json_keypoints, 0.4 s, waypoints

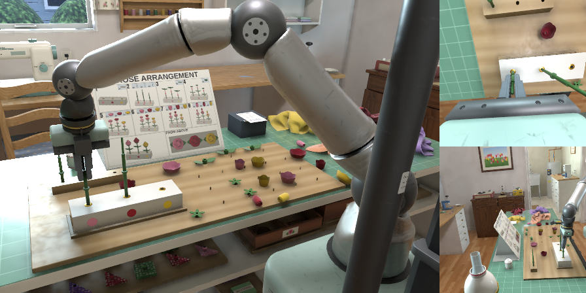R 424 497 142, 16 0 -99, 0 -100 0, 7. Camera -359 564 526, 82 -43 -39, -45 -89 3
{"arm": {"points": [404.8, 497.0, 260.8, 424.0, 510.6, 142.4, 424.0, 483.4, 142.4]}}

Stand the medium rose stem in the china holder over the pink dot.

{"arm": {"points": [404.8, 496.9, 259.8, 424.0, 517.0, 141.4, 424.0, 476.9, 141.4]}}
